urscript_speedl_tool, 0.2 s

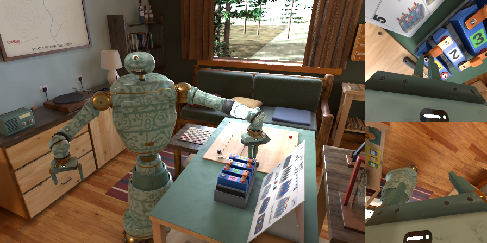R -580 753 985, -3 100 9, -97 0 -26, 110. L 328 656 1022, 1 100 1, -99 1 -16, 12. Base. Camera 802, -1 41 91, 100 2 0

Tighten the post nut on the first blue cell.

speedl(in_tool([0.000, 0.000, 0.000, 0.00, 0.00, 0.00]), a=5) # right
rq_move(0) # right
speedl(in_tool([0.000, 0.000, 0.000, 0.00, 0.00, 0.00]), a=5) # left
rq_move(227) # left
set_base([0.000, 0.000, 0.00])
